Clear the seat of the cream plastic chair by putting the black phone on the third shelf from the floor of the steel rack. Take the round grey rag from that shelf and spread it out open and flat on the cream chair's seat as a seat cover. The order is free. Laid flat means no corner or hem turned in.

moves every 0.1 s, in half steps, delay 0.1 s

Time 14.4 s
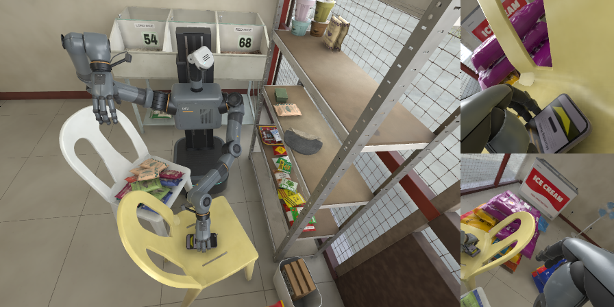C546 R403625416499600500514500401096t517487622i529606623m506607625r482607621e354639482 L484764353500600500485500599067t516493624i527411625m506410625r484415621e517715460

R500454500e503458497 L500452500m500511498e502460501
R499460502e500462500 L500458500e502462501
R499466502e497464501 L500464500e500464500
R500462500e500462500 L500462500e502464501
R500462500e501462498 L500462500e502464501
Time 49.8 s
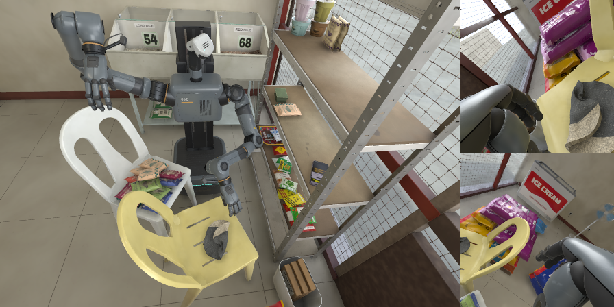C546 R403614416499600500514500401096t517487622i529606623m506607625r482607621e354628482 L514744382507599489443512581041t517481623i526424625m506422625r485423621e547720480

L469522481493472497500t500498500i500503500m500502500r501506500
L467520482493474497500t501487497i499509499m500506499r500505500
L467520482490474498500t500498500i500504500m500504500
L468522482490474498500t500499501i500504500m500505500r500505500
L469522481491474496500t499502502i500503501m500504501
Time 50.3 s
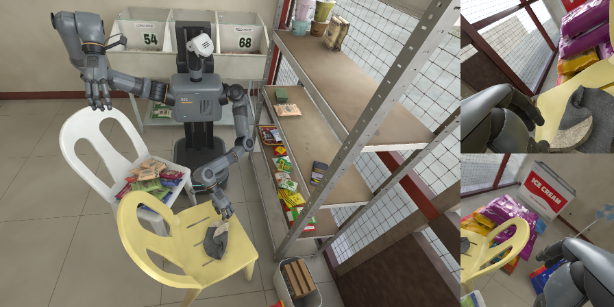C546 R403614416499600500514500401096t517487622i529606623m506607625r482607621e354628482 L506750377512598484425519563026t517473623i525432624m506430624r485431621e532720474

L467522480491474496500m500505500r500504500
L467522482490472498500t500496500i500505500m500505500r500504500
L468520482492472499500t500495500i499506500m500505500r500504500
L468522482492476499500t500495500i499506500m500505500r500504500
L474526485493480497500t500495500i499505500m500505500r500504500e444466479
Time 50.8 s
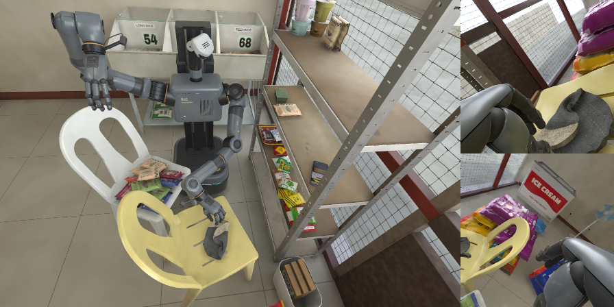C546 R403614416499600500514500401096t517487622i529606623m506607625r482607621e354628482 L497757371519596481412526539012t517468624i525440625m506438625r486438621e514715467

L481532488494484498500t500495500m500505500r500504500e456468481
L492536492496490500500t501490497i499507498m500503499r500504500e470478489
L496540498t500498500i500501500m500502500r500501500e483490495
L500532500500500500500m500501500r500501500e490494498
L500522500r500501500e494496498
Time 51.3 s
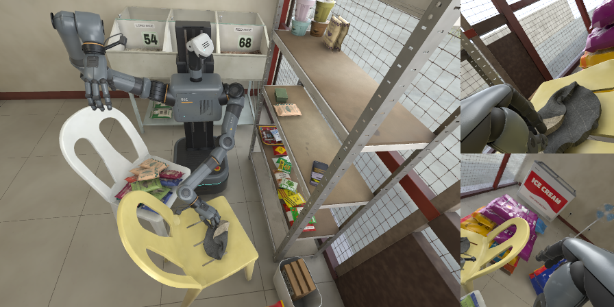C546 R403614416499600500514500401096t517487622i529606623m506607625r482607621e354628482 L495766370522596480410527533004t517463624i524443625m506442625r486441621e506709465

hold
hold
L500500500
hold
hold
L502504501
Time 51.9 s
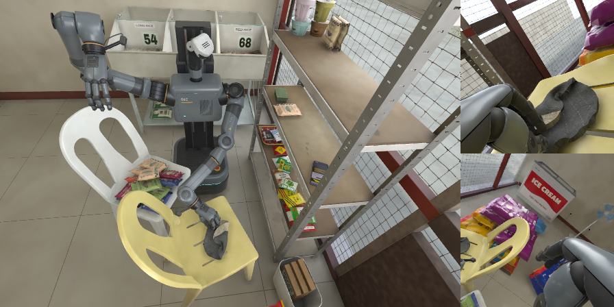C546 R403614416499600500514500401096t517487622i529606623m506607625r482607621e354628482 L495767370521596480410527533005t517464624i524443625m506442624r486442621e506709464

L503508499
L504510500e502496496
L505506498e507496494
L510504498e509496495
L508502497e508496497
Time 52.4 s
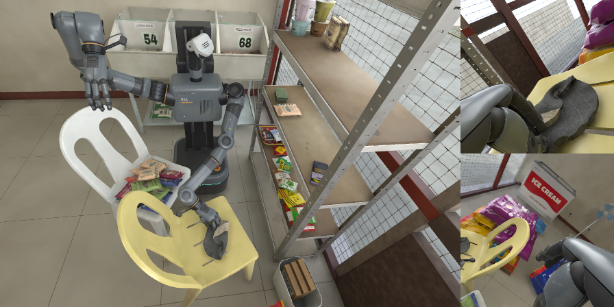C546 R403614416499600500514500401096t517487622i529606623m506607625r482607621e354628482 L496769369522596480410527533005t517464624i524443625m506442624r486442621e507708464

L508502497e509496495
L508504497e506496496
L507506499e503498497
L503508499e498498499
L502512501e496498498
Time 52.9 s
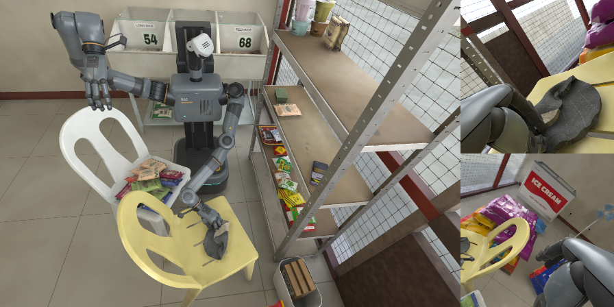C546 R403614416499600500514500401096t517487622i529606623m506607625r482607621e354628482 L498769369521596480410527533004t517463624i524443625m506442624r486442621e508707463

L500500500e502500501
Le502502501
Lt500502500
hold
Lt500502500
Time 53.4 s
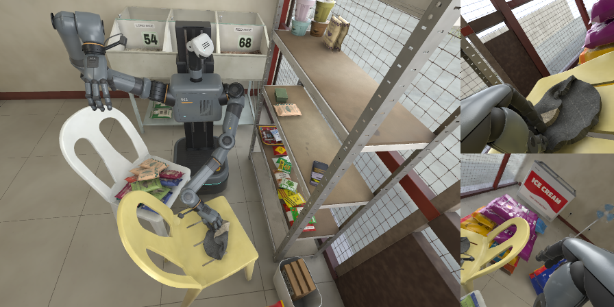C546 R403614416499600500514500401096t517487622i529606623m506607625r482607621e354628482 L498769369521596480410527533004t517463623i524443625m506442624r486442621e508707463

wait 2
L502502501
L504504502499500502500t500505501i500497500m500497500r500497500
L506504500501500507500t500506501
L507504499504500510500t499508501i500495500m500496500r500496500
L509504499505500513500t499511501i501494500m500495500r500495500
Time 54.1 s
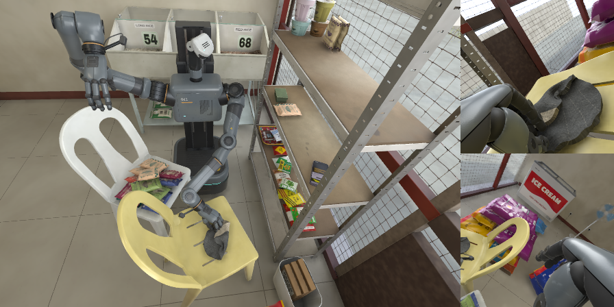C546 R403614416499600500514500401096t517487622i529606623m506607625r482607621e354628482 L499770369517597481408523533009t518466623i525440625m506439624r486439621e511708463

L509504499505500513500i500496500m500497500
L509504499504500510500t499515500i501493500m500493500r499493500
L506504500503500508500t498511500i500497500m500497500r500497500
L506504500502500505500t499516500i501493500m500492500r499493500
L506504500502500505500t499511500i500496500m500496500r500496500
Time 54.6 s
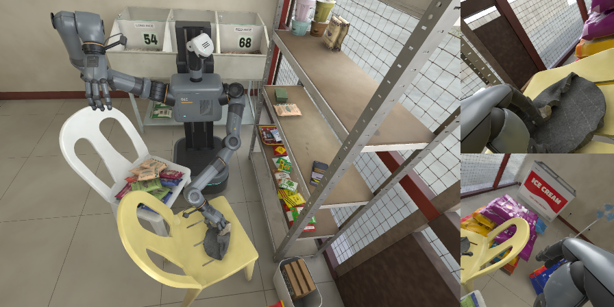C546 R403614416499600500514500401096t517487622i529606623m506607625r482607621e354628482 L500769368509598483407514534029t517478623i525432625m506432624r486432621e516708463

L506504500502500505500t499515499i501492500m500492500r499492500
L506506500t499510500i500496500m500496500r500496500
L506504500501500503500t499514500i501492500m500491500r499492500
L506504500
L506506500502500501500t499515499i501490500m500490500r499490500
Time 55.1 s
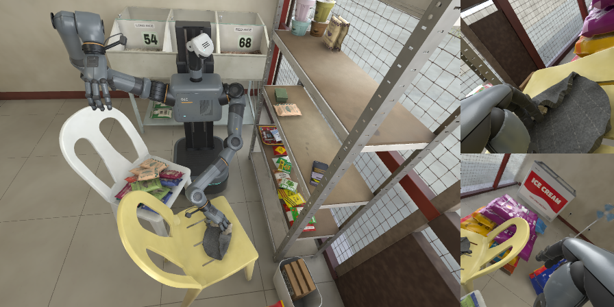C546 R403614416499600500514500401096t517487622i529606623m506607625r482607621e354628482 L502769368505599485406510533056t517493623i526421625m506420624r484420621e518709463

L504506500502500501500t499510499i501494500m500494500r499494500
L504506500t499514499i501491500m500491500r499491500
L506504500502500501500t499510499
L506504500t499513499i501490500m500490500r499491500
L506506500500502500500t499508499i501494500m500494500
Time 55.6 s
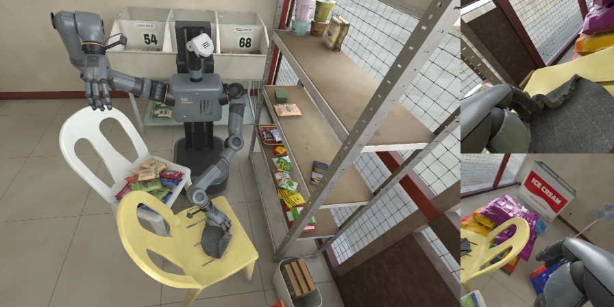C546 R403614416499600500514500401096t517487622i529606623m506607625r482607621e354628482 L503769368504599486406508533084t517508622i528408625m506407624r483408621e519708463

L504504502500502500500t499510498i501491500m500491500r499491500
L504504502500500500500t500505499i500496500m500495500r500495500
L506504500t500507498i501493500m500492500r499492500
L506504500500500500500t500501500i500497500m500496500r500496500
Lt500504499i501493499m500492500r499493500
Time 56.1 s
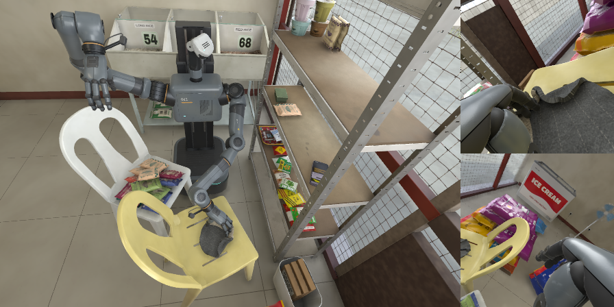C546 R403614416499600500514500401096t517487622i529606623m506607625r482607621e354628482 L504770368503599486406508534096t517516621i529398625m506398625r482398621e521709463

L504502502t500501500
Lt500500499m500495500
Lt500498501
Lt500497501
Lt499497501
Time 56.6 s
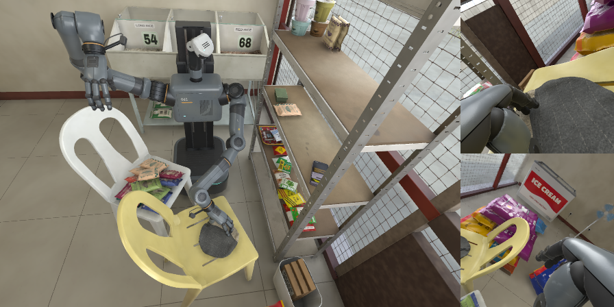C546 R403614416499600500514500401096t517487622i529606623m506607625r482607621e354628482 L505770369503599486406507534096t518516621i529395624m506393625r482393621e521709463

Lt499497501
L503502499500500500500t499497501
Lt499496501
Lm500501500
L502494501t500496501
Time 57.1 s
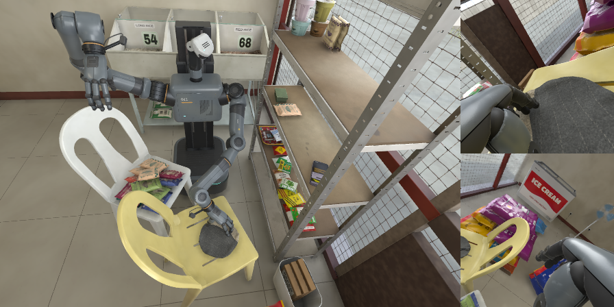C546 R403614416499600500514500401096t517487622i529606623m506607625r482607621e354628482 L505770369502599486406507534096t517514621i529395624m506393625r482393621e522709463

L502484501t500496501
L502466501500502500500t500496501
L502450505500504500500t500501500
L508444516503512499500
L517446527505520498500
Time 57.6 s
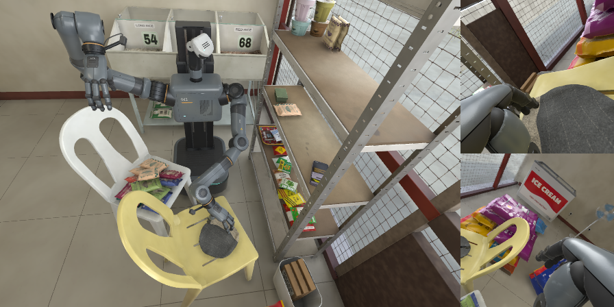C546 R403614416499600500514500401096t517487622i529606623m506607625r482607621e354628482 L506760370502599487408507538096t517512622i529395624m506393625r482393621e529709464

L524448536507526499500t500501500
L527452544509532499500e586500528
L527452548509534499500
L527452548509534499500
L527452548509534499500
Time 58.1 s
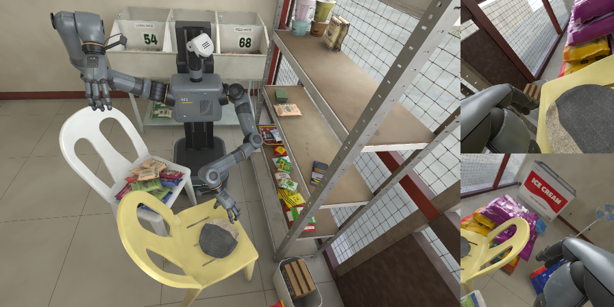C546 R403614416499600500514500401096t517487622i529606623m506607625r482607621e354628482 L512746382500600493422505563096t517513622i529395624m506393625r482393621e550709472

L528452547509534499500
L527454544509532499500
L524456541509530499500
L517468531507524499500
L511480520504516500500
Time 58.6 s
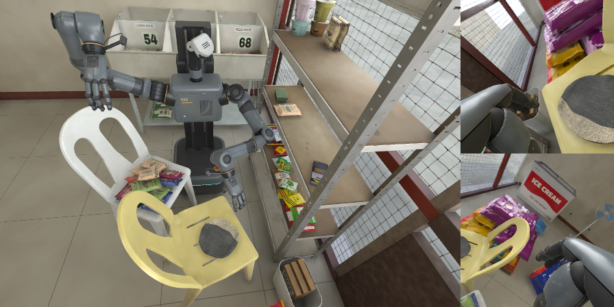C546 R403614416499600500514500401096t517487622i529606623m506607625r482607621e354628482 L519735393500600499443501582096t517513622i529395624m506393625r482393621e565706480

L505492509
hold
hold
hold
hold
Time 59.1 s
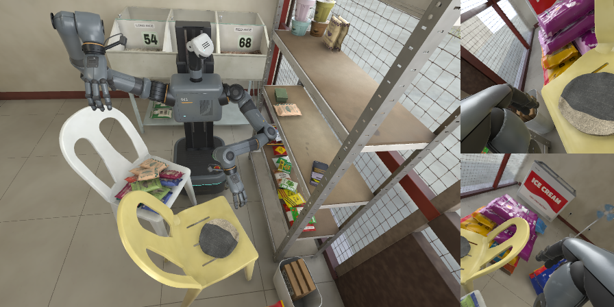C546 R403614416499600500514500401096t517487622i529606623m506607625r482607621e354628482 L519734394500600500446500584096t517513622i529395624m506393625r482393621e566705481

hold
hold
hold
hold
hold
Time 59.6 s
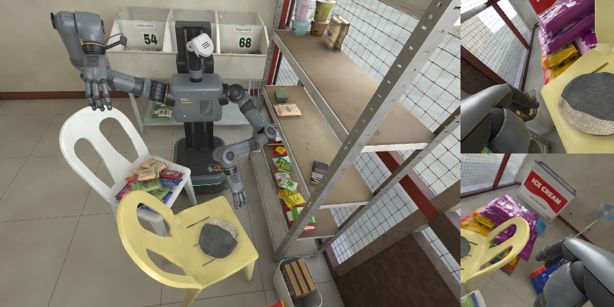C546 R403614416499600500514500401096t517487622i529606623m506607625r482607621e354628482 L519734394500600500446500584096t517513622i529395624m506393625r482393621e566705481

done
